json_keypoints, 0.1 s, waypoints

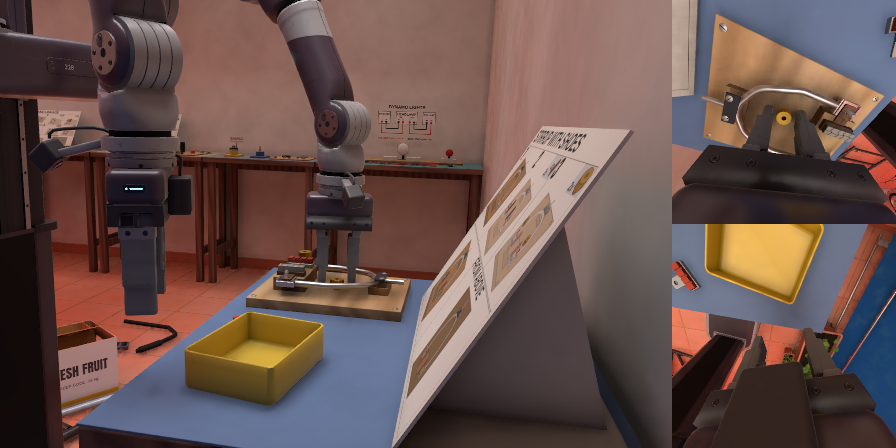R 418 -299 94, 1 0 -100, 48 -88 0, 56. L 505 36 36, -1 0 -100, -94 -33 1, 32. Base. Camera 764 -759 267, -31 93 -18, 95 32 3
{"right": {"points": [416.9, -298.8, 214.2, 399.4, -265.4, 94.1, 435.9, -332.1, 94.2]}, "left": {"points": [506.3, 35.3, 156.5, 480.6, 27.1, 36.7, 530.1, 44.2, 36.3]}, "base": [0.0, 0.0, 0.000]}

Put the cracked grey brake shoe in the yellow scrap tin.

{"right": {"points": [418.0, -297.9, 214.1, 400.2, -264.8, 94.0, 436.5, -331.6, 94.3]}, "left": {"points": [505.4, 35.7, 157.0, 494.8, 32.8, 37.1, 514.0, 39.4, 36.9]}, "base": [0.6, 0.0, 0.000]}
